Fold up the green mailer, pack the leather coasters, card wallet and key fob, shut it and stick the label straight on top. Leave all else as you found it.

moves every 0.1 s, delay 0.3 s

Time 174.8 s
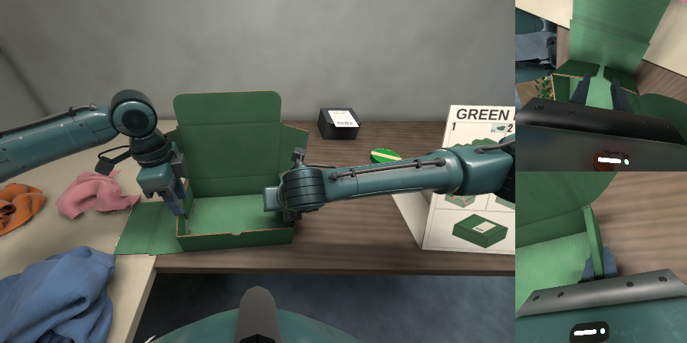C542 R518609338496583556600500508009e593549303 L459597327511599496491505599037e389550290 E500542

hold
hold
R500502500501500500500
R500501500 L500509498
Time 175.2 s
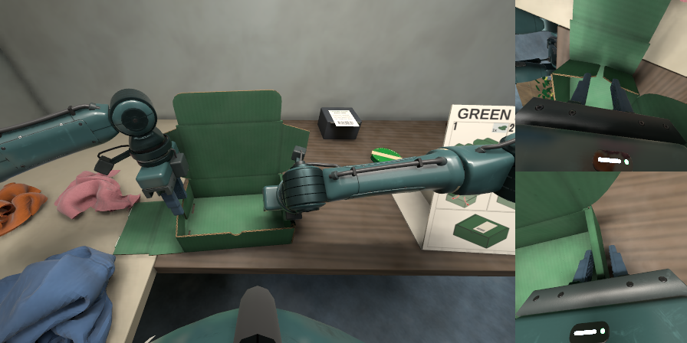C542 R517608338496583556600500508029e593549303 L460596327511599496491505599037e390550290 E500542

R501494498e501494500 L498504495
R501485495e502489500 L496497493e495494496
R501479495499500500500e503487499 L493494491e493492494
R500478494498500500500e502487499 L490491492e492494492
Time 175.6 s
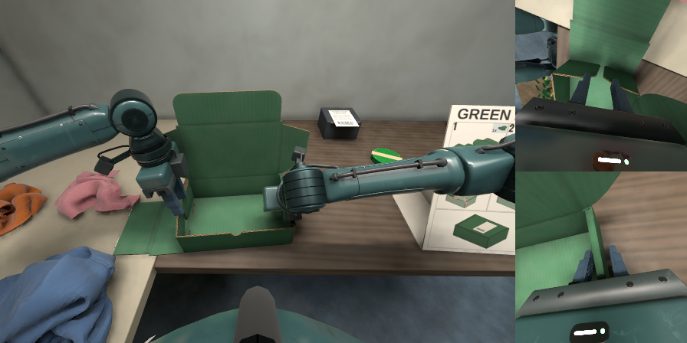C542 R517608338496582557600500508029e593549302 L459596326511599496491505599037e390550290 E500542

R501479495495500500500 L486493493
R500479495492500499500 L484497494500502500500
R499480495490500499500 L483501494501511500500
R496481494490500499500 L483503494503521500500
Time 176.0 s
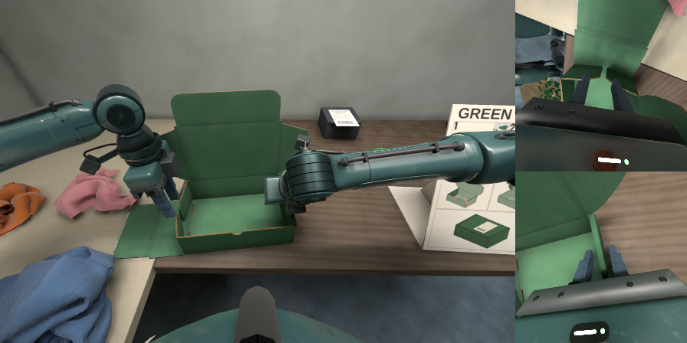C542 R518599335496583555600500508029e594543302 L456593323511599494491507599039e387548287 E500542

R490484493490500499500 L483504495503527500500
R485488494490500499505 L483504496503528500503
R481494495490500500500 L483505497503527501500
R479498496490500500512 L483506498504527501500
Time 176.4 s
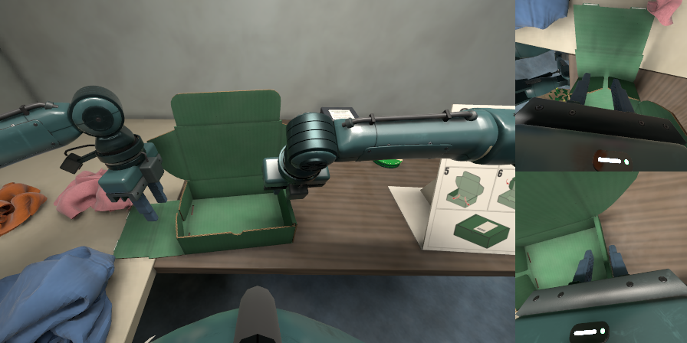C542 R517591333497590543600500508029e594538302 L449593320510599495512504599039e382547282 E500542

R478500496490499499500e475498509 L483507499504528500500
R478502496490499499507e475499508 L483507500503528500500
R479505496490500499500e476502507 L484508501503528500500
R482510497490500499507e478507506 L485509503503528500500
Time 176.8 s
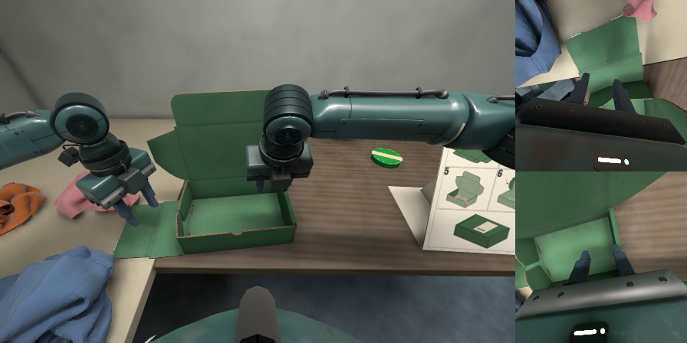C542 R509588331498595530600500508041e586536306 L442596319508600496549499587042e379548276 E500542

R487514498490500499500e485509504 L484509504504527500503
R492519499491500500504 L485509505504527501500
R496522500491500500500 L485510505503527501500
R498523500491500499500 L487510506503527500500
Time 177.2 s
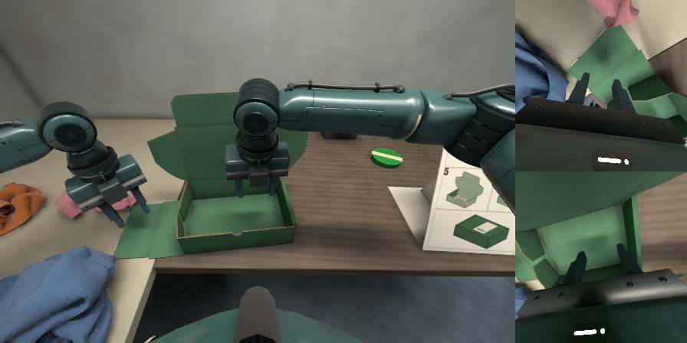C542 R501591329499599515600499509055e576537309 L435599320507600498580496560042e376548272 E500542

R498523500493500499500 L488512505503526500500
R499522500 L489514504503522500500
R499522500499500500500 L493516502502513500500
R499521500 L497516501501505500500
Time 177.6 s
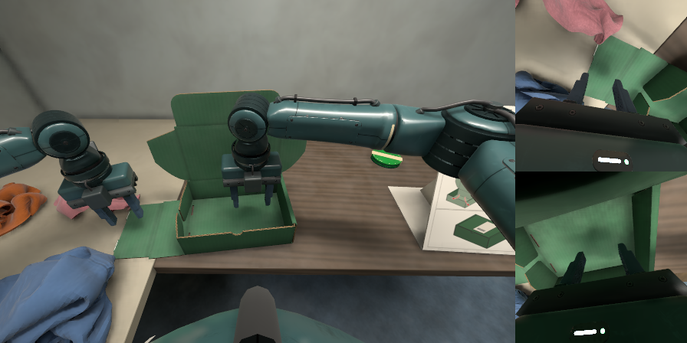C542 R499600329500600502600500509059e572543310 L429603322507600500597494525045e374549268 E500542

R499519500 L500511500
R500516500
R500515500
R500514500
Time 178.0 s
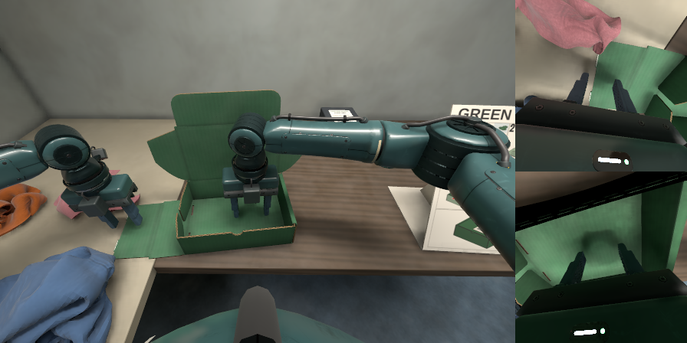C542 R498609329501600500600500509059e570548310 L427609323507600501599493508045e373550266 E500542

R500513500
hold
hold
hold
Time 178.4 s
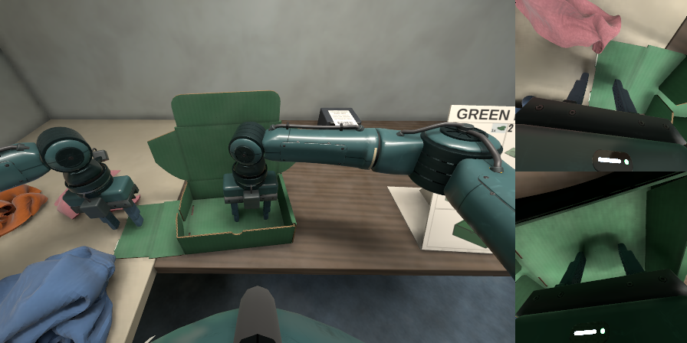C542 R498612330500600500600500509059e570551310 L427610324507600501599493509045e373551267 E500542

hold
hold
L499501502
L499501503
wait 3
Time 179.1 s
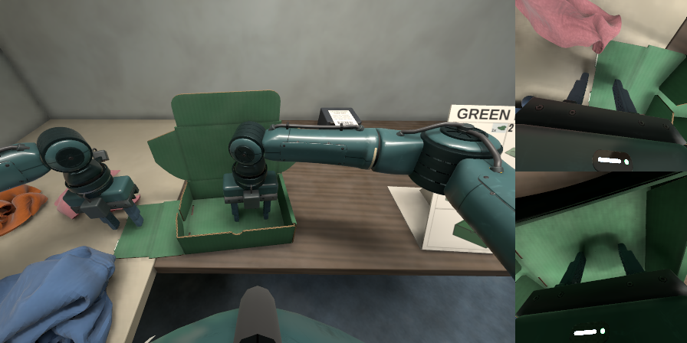C542 R498612330501600500600499509059e570551310 L427610324507600501599493509045e373551267 E500542

L500504501
R499513501 L501508501
R498513501 L502510501
L502509501499500500500
L500506501
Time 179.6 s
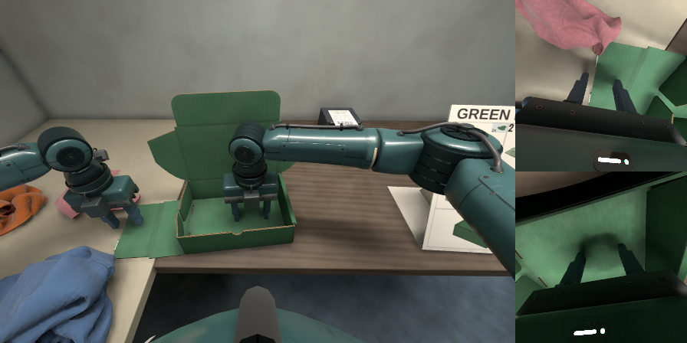C542 R498612330501600500600499509059e570551310 L427610324507600501599493509045e373551267 E500542

hold
L500505501
hold
hold
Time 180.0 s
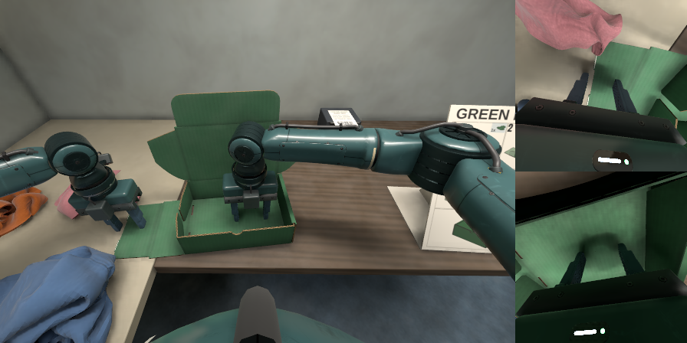C542 R498612330501600500600499509059e569551310 L427612324506600501599494509045e374552268 E500542

L503504501e500497501
L507503502
L510502502
L511501502
hold
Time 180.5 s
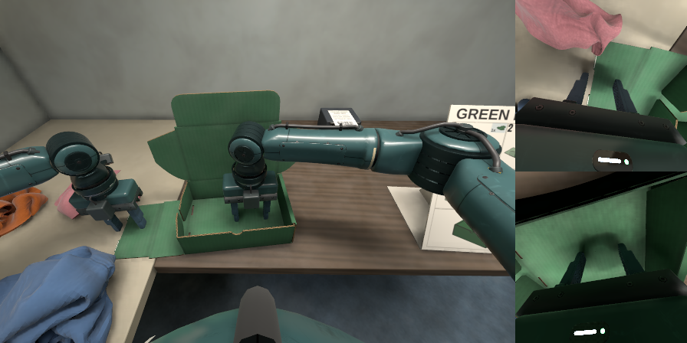C542 R498612330501600500600499509059e569551310 L427612324505600500599495509045e374551269 E500542

hold
L504499501
L504497501
L503496501
L503497501
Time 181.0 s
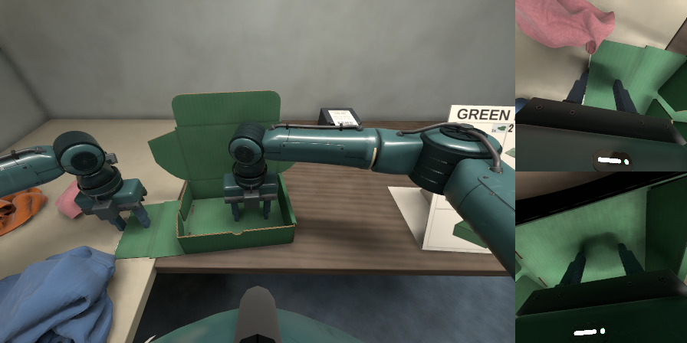C542 R498612330501600500600499509059e570551310 L430613324505600500599495509046e375551270 E500542

L500499501
L498502501
L498505501
L499506501
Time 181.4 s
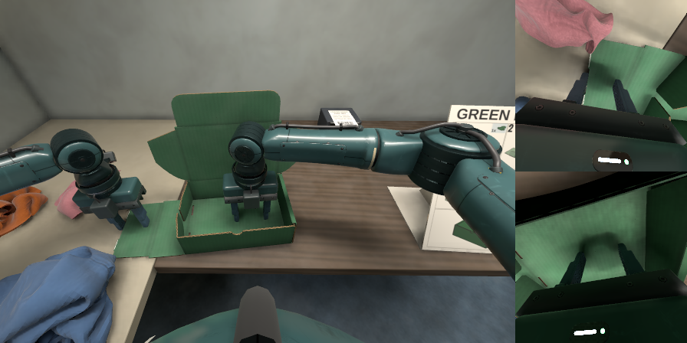C542 R498612330501600500600499509059e570551310 L430611324505600500599495509046e375551270 E500542

L502505502
L506502502
L506499502
L505495502
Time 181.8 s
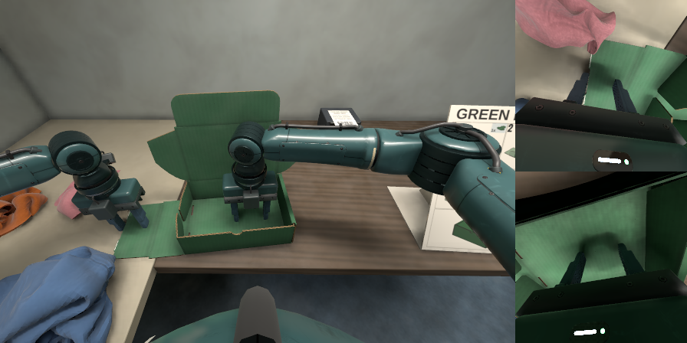C542 R498612330501600500600499509059e569551310 L429612324507600501599493509045e374551269 E500542

L505492501502501499500
L505490501504501499500
L507488502507501499500
L508486502508500499500
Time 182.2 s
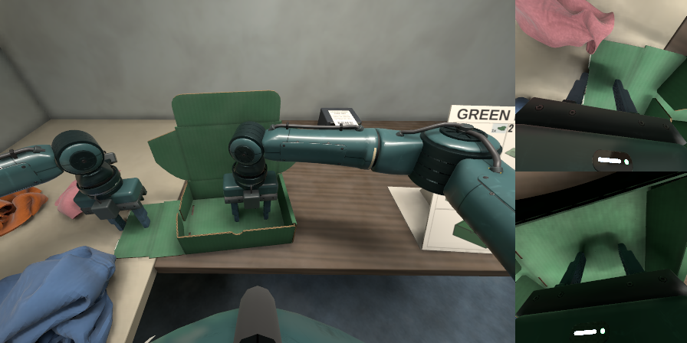C542 R498612330501600500600499509059e570551310 L430612324505600500599495509046e375551270 E500542

L510484502510501498500
L512484502511501498500
L515484502511501496500
L517483502510502494500
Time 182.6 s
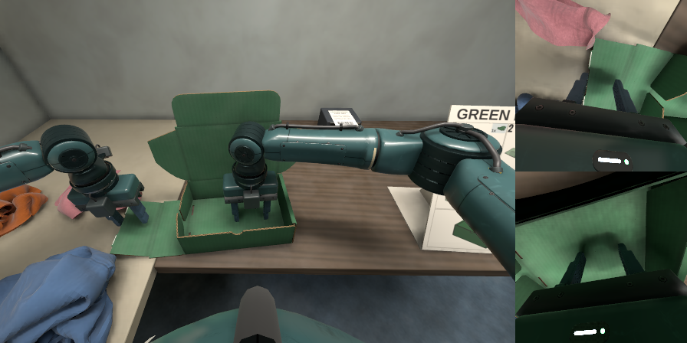C542 R498612330501600500600499509059e570551310 L431607324504599509599495509046e374550268 E500542

L519485502507502493500
L520488502503502493500
L523491503501502493500
L524495504500502493500
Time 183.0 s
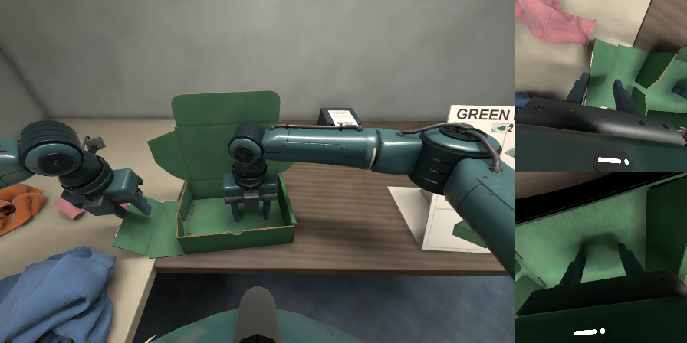C542 R498612330501600500600499509059e570551310 L435599325509597524599490506045e372548265 E500542

L523499504500502493500
L521502503501502493500
L520506503501502493500
L518508502500502494500e503502506
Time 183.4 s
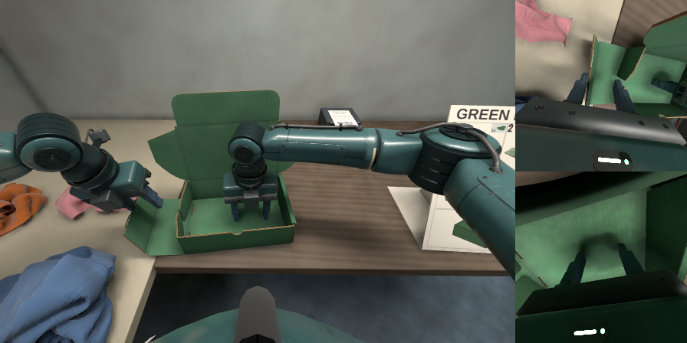C542 R498612330501600500600499509059e570551310 L444595325518595527598481503045e373548267 E500542

Re498503500 L516511502500502494500
L515512503500501495500
L513514503
L511513503
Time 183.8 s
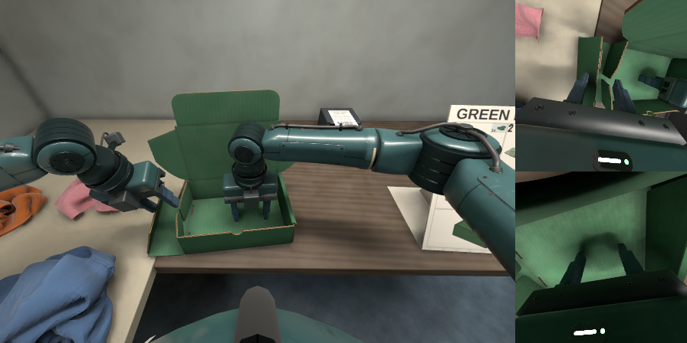C542 R498612330501600500600499509059e570551310 L453596326527592527596472501045e375550270 E500542

L507509502
L503504501500500499500
hold
hold
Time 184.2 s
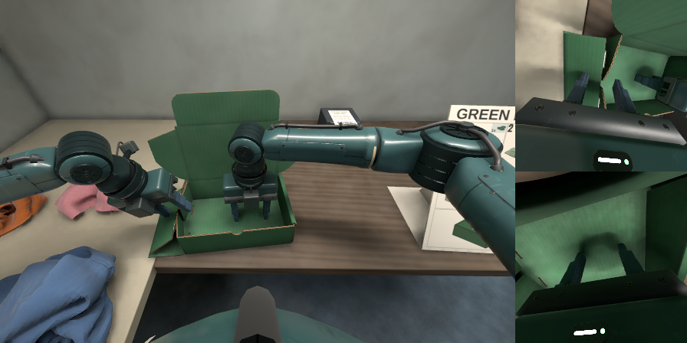C542 R498612330501600500600499509059e570550310 L458601326531591527595468500045e376552273 E500542

hold
L489495501497499504500
L478489500495498508500
L473487500494498509500
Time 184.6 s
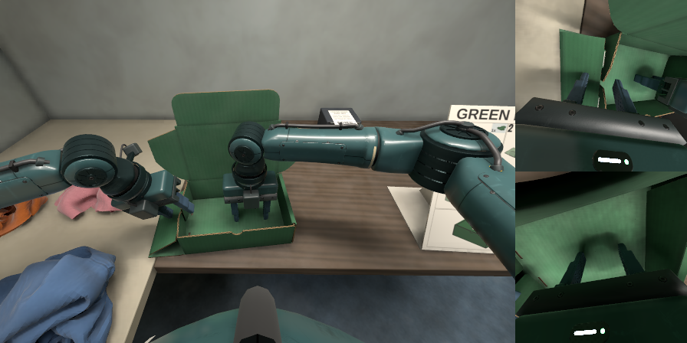C542 R498612330501600500600499509059e570550310 L459602326531591528595468500045e377552273 E500542

L472491500494498509500
L470495501494498509500
L472501501494498509500
L483514501494499507500
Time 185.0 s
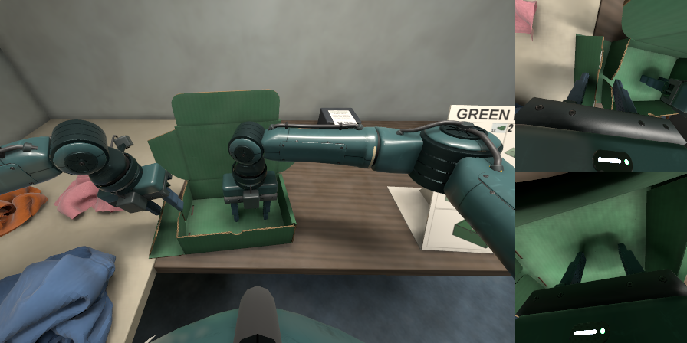C542 R498612330501600500600499509059e569550310 L452598326522595523597476503045e376550273 E500542

L496526501494499505500
L502532502494499504500
L503530502495500503500
L504523502496500502500
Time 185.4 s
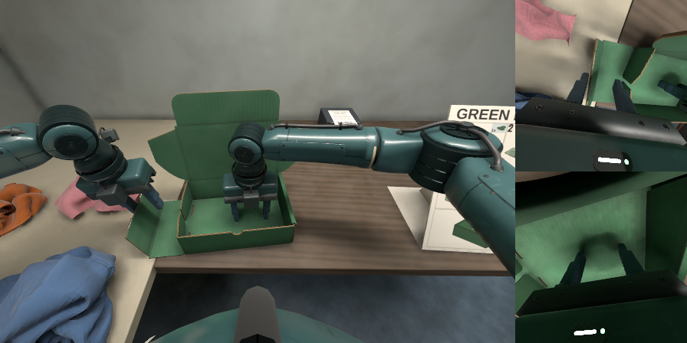C542 R498612330501600500600499509059e570550310 L442598326510598516599489507045e376549272 E500542

L505513502497500501500
L505509502497500501500
L505508501
L503506501
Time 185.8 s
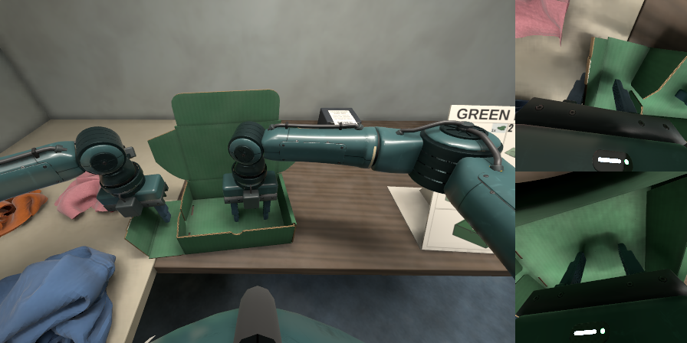C542 R498612330501600500600499509059e570550310 L443609326506599509600494508045e379553277 E500542

L501503501499500500500
hold
hold
L503501502
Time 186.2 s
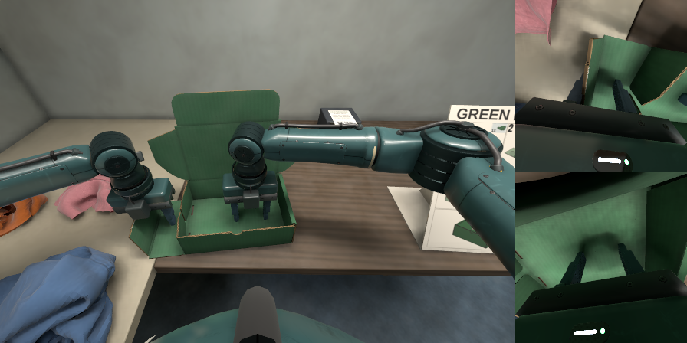C542 R498612330501600500600499509059e569550310 L445612326504600506600495508045e381554279 E500542

L505501503
L507501503e504499506
L506501503e503498505
Le502499503
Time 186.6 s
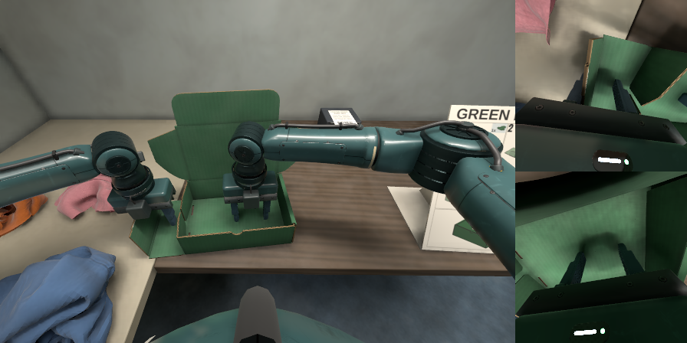C542 R498612330501600500600499509059e569550310 L445612326504600506600495508045e381554280 E500542

hold
hold
L504496502502500498500
L507490502503500497500
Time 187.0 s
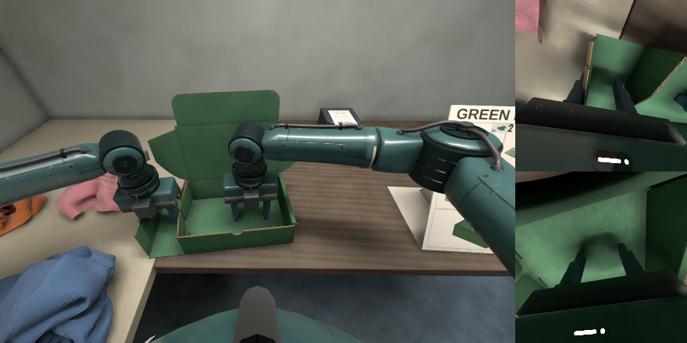C542 R498612330501600500600499509059e570550310 L447612326504600506600496508045e383554282 E500542

L507486502505501495500
L506485502506501494500
L506488501508501494500
L505491501508502494505
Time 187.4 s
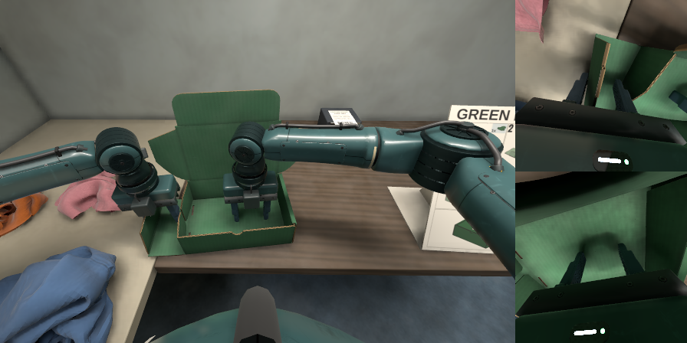C542 R498612330501600500600499509059e570550310 L448609326505600508599494509046e382554281 E500542

L506492501506502492500
L507491501504502491510
L507491502502502490500
R498513500 L507492502501502491500
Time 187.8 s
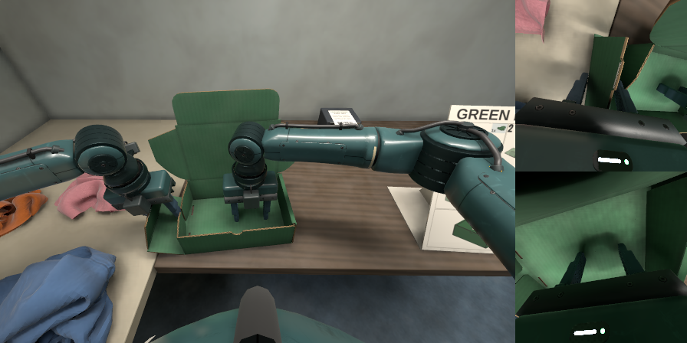C542 R498612330501600500600499509059e570550310 L450604326514597518599485506051e379552277 E500542

L506496502500501494500
L504499501500501497497
hold
hold
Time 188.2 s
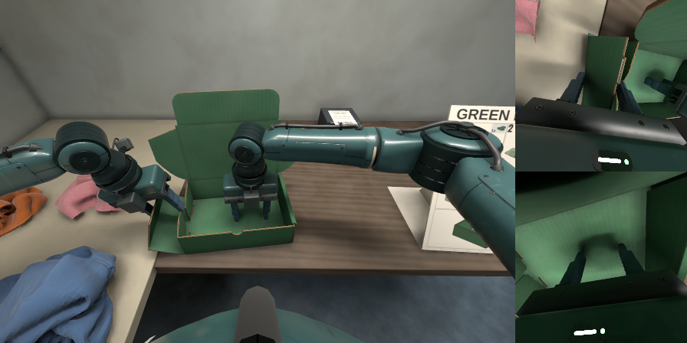C542 R498612330501600500600499509059e570550310 L452601326525595521596474503057e376551273 E500542

hold
hold
L506498500501501493510
L509493499501501489518
L509491498501501487500
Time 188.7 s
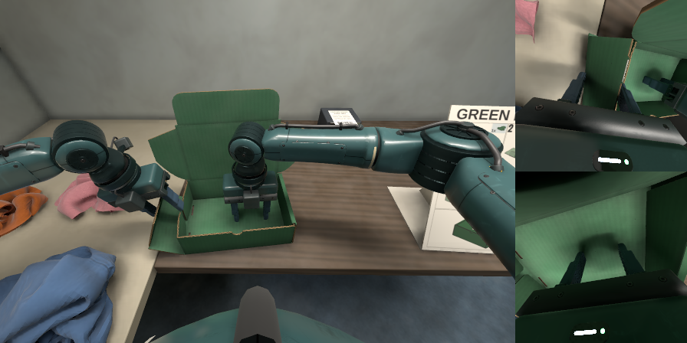C542 R498612330501600500600499509059e570550310 L452600326525594521596473503055e376551272 E500542

L509490499501501487511
L509491500501501488500
L508491500501501489508
L509492500501502489500
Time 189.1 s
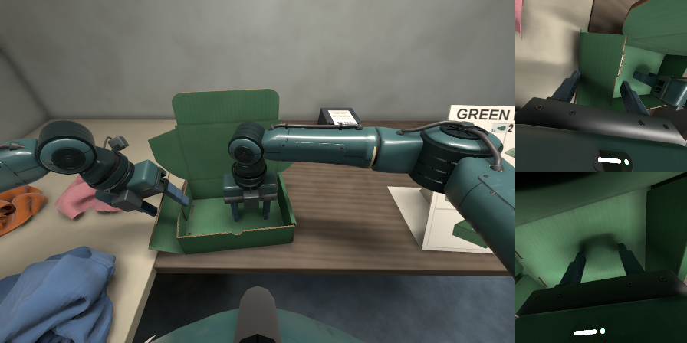C542 R498612330501600500600499509059e570550310 L455597326538590522592460501078e374551269 E500542

L509492501501502489507
L512494504501502489500
L515496508501502489500
L519500515501502490500
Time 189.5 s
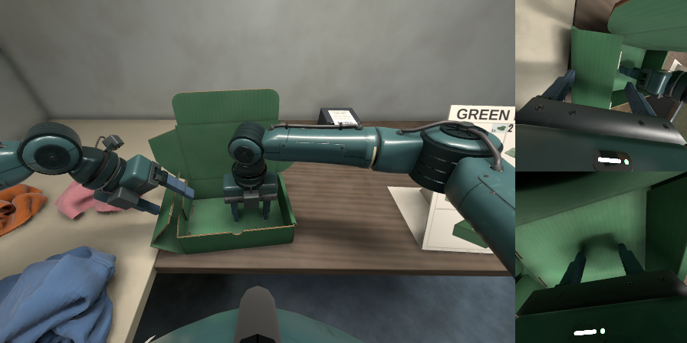C542 R498612330501600500600499509059e570550310 L458593325552583522585447499095e372551265 E500542

L521506522501502491489
L518513524501502493500e509508518
L514519522501502496478e508509515
L510522516501500504500e510507517
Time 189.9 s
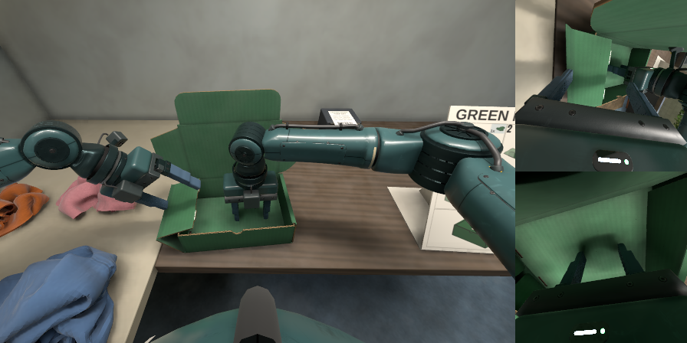C541 R498612331501600501600499508060e570550311 L463589328561576521578438497097e373552266 E500542

L507524511500498512493
L507527508500497517500
L508528502500497518496
L507530499501496518500
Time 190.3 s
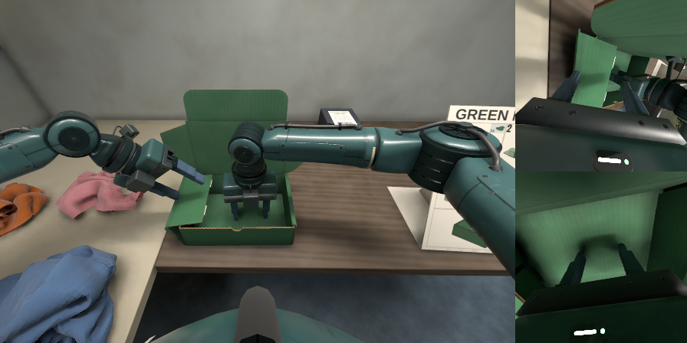C541 R498612331501600501600499508059e569550311 L465590333556580521582443499067e376552273 E500542

L506532498502495518495
L505535498503495517500
L504538498505495516486
L501544497507494514500
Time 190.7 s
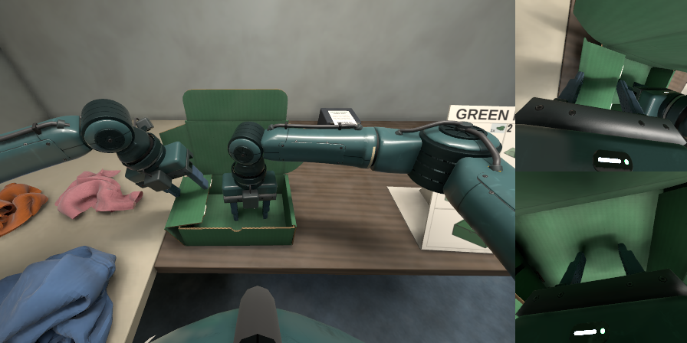C541 R498612331501600501600499508059e569550311 L465593335527592529596471502057e383550283 E500542

R500503503499500500500 L500503504499500499503
hold
hold
hold
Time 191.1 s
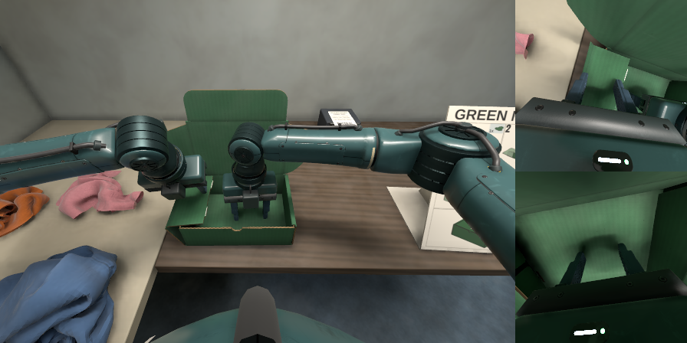C541 R498612331500600502600499508059e569550311 L464594336502589545600495507047e390549292 E500542

R500503500
L500503499499501500500
R500504500 L499502498498503499500
R500506500 L497500497497504497507
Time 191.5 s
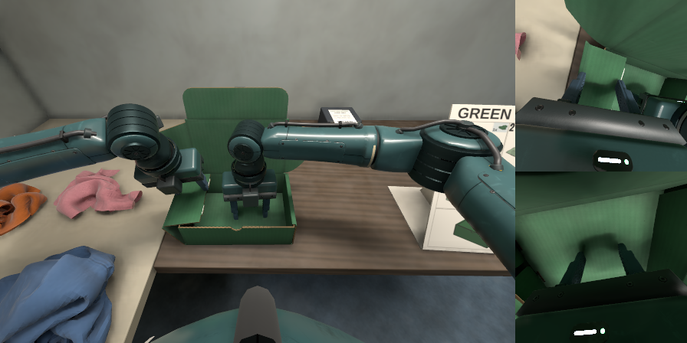C542 R498612330501600501600499508059e569550310 L464593336509592538599488505055e389549289 E500542

R500507500 L496499496496505496500
R499508500 L496498497496505496517
R499510500 L496497498496505496500
R499511500 L496497498497505496511
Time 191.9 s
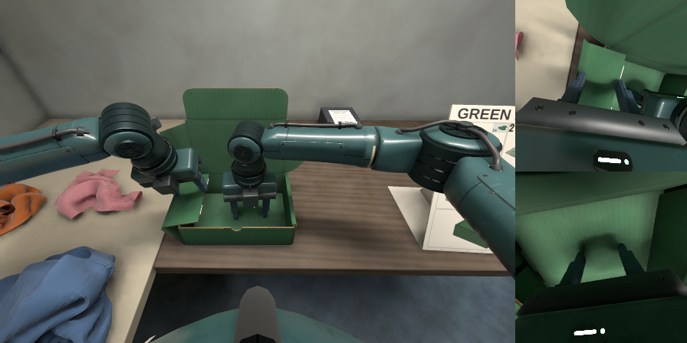C542 R498612330501600501600499508059e569550310 L464593335514593535599485502059e387549288 E500542

R499512500 L496498499497505495500
L494498499496505494511
L491499499496504491500
L488499500496503488509
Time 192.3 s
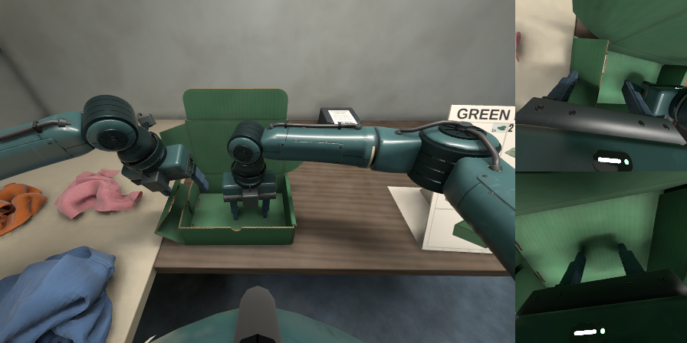C542 R498612331501600501600499508059e569550310 L462592333522593529598479495082e384549284 E500542

L487500500497503486500
L487502500497504486500
L485509500496504485500
L485514501496503486500
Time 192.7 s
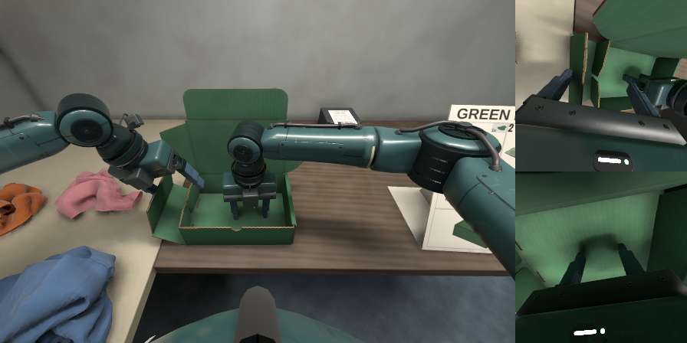C542 R498612331501600501600499508059e569550310 L459590333537591522593465491100e379549278 E500542

L490511501498501491500
hold
hold
L501502501
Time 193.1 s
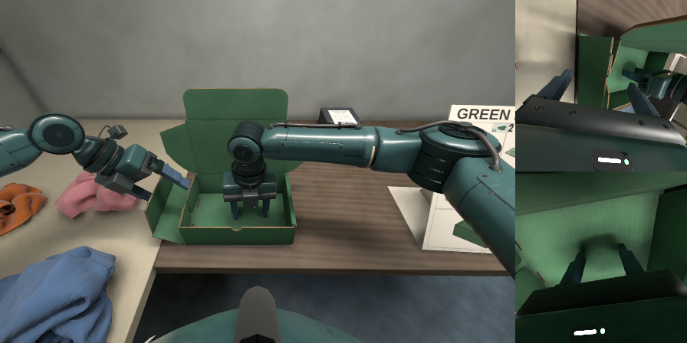C542 R498612331501600501600499508059e569550310 L453594333555582515583446489100e374551268 E500542

L507507501500501497500
L514511501500501494500
L518504501500501495500
L518492501e504498509
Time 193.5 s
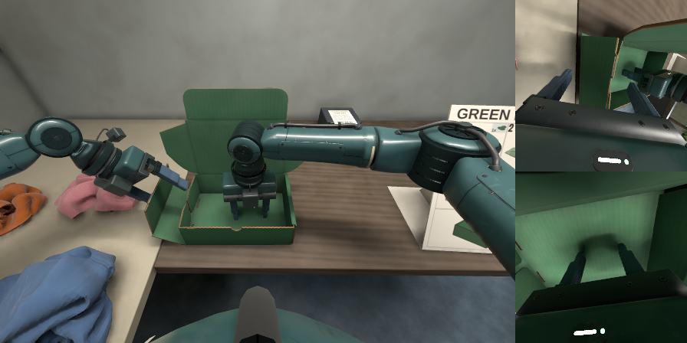C542 R498612331501600501600499508059e569550310 L453594333556581515583445489100e373552267 E500542

L520486501500501497500
L521487502500501495500
L520494507500501494500
L519499512500501494500
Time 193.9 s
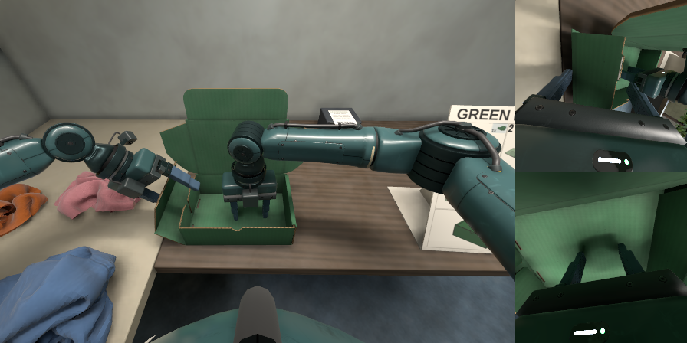C542 R498612331501600501600499508059e569550310 L461594332561578515579440488100e375553269 E500542

L512502510
hold
hold
hold
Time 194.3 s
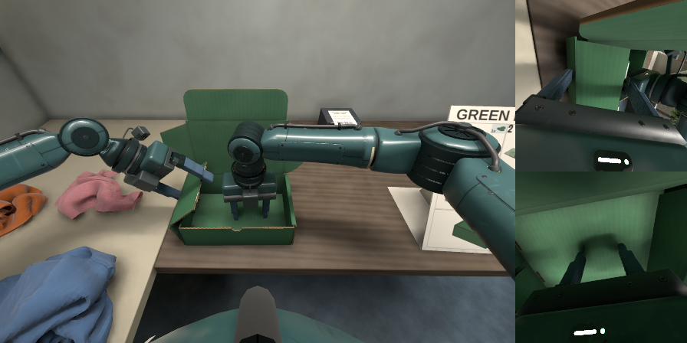C542 R498612331501600501600499508059e569550310 L469592335567573514574434487100e378555274 E500542

L500504508500500499487
L501507513500500501474
L502510511500499509500
L501511505500497517476
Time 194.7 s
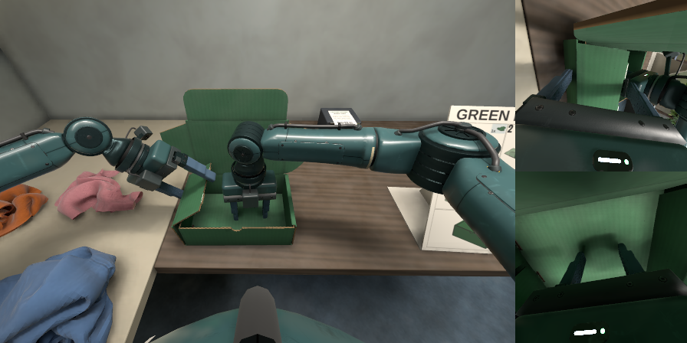C542 R498612331501600501600499508059e569550310 L469592335567573514574434487100e378555275 E500542

L504512503501495519500
L504513502502495520488
L500514501504495520500e514491519
L500515501506495520494
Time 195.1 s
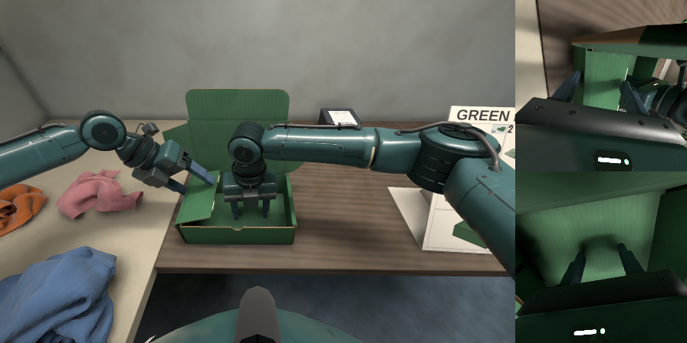C542 R498612331501600501600499507059e569550310 L469595338553583516584448488069e381554280 E500542

L499515501508494520500
L499516501510494518487
L496519501512494516500
L496521500514495513490
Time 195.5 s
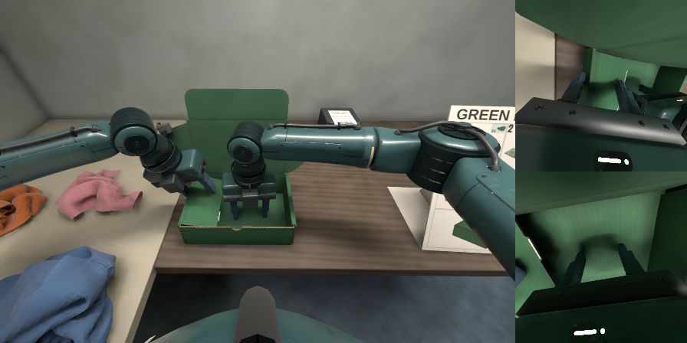C542 R498612331501600501600499507059e569550310 L469600339525593526597476492055e387551288 E500542

L495519500514496508490
L494514500513498503490
L493509500510499500490
L493505500506500500490
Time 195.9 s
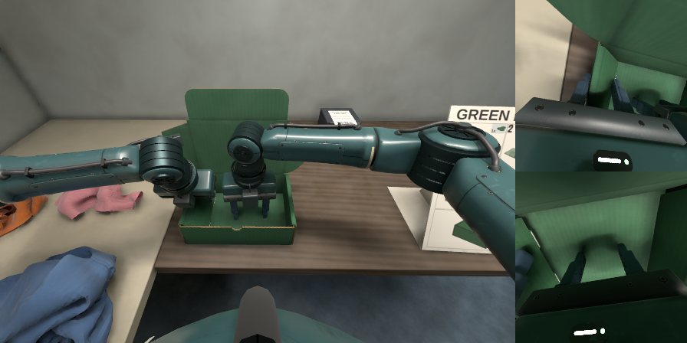C542 R498612331501600501600499507059e569550310 L466605339501589546600500499035e393552293 E500542

L492504500502499501490
L492504500500498502490
L492503500500498503490
L492503500499498503490
